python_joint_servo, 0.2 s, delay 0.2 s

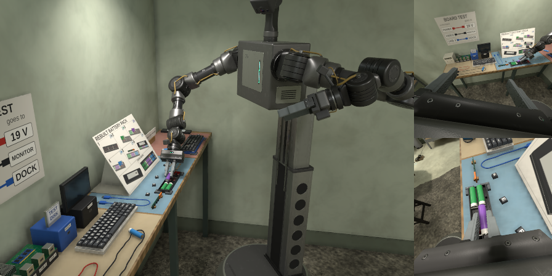R joints 64 27 -122 87 3 -12 -108, 520 -55 41, 33 64 -69, 89 -46 0, 17. L joints 104 131 -83 118 -52 40 -132, 284 566 469, 78 -47 -40, -60 -73 -32, 110. Torso joints 929. Base. Camera 773 1378 703, -28 -91 -31, -96 30 0
right.servo_j([1.116, 0.464, -2.124, 1.527, 0.044, -0.210, -1.886])
right.gripper.move(0.017)
left.servo_j([1.816, 2.286, -1.443, 2.062, -0.899, 0.699, -2.300])
left.gripper.move(0.110)
torso.move(0.929)
base.move(0.000, 0.000, 0.000)

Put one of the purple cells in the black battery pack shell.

right.servo_j([1.100, 0.434, -2.118, 1.481, 0.041, -0.199, -1.882])
right.gripper.move(0.000)
left.servo_j([1.815, 2.284, -1.446, 2.055, -0.899, 0.702, -2.305])
